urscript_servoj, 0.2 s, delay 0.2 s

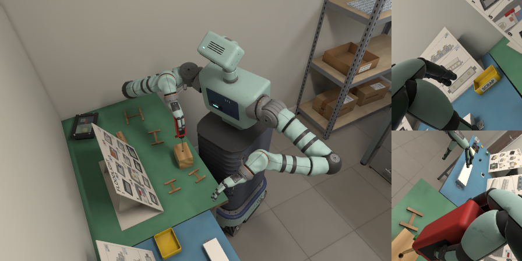R joints 80 53 -29 137 123 -109 72, 353 -61 255, -2 0 -100, 50 87 -1, 36, tips 12 13 105, 17 62 105, 3 62 105. L joints 9 77 0 141 51 -59 67, 463 267 148, 43 -12 -89, -86 23 -45, 81, tips 13 10 103, 18 -89 104, 3 -89 105. Torso joints 187. Base. Camera 985 637 1165, -51 -48 -71, -66 75 -4
servoj([1.3955, 0.9227, -0.5018, 2.3872, 2.1521, -1.8953, 1.2651]) # right
rq_move(140) # right
set_thumb([0.012, 0.013, 0.105]) # right
set_index([0.017, 0.062, 0.105]) # right
set_middle([0.003, 0.062, 0.105]) # right
servoj([0.1586, 1.3378, 0.0055, 2.4684, 0.8825, -1.0371, 1.1765]) # left
rq_move(0) # left
set_thumb([0.013, 0.010, 0.103]) # left
set_index([0.018, -0.089, 0.104]) # left
set_middle([0.003, -0.089, 0.105]) # left
set_torso([0.187])
set_base([0.000, 0.000, 0.0000])

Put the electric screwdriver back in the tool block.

servoj([1.3917, 0.9291, -0.4958, 2.3876, 2.1567, -1.8939, 1.2593]) # right
rq_move(189) # right
set_thumb([0.013, 0.041, 0.097]) # right
set_index([0.018, 0.046, 0.101]) # right
set_middle([0.003, 0.052, 0.102]) # right
set_base([0.000, 0.000, -0.0003])
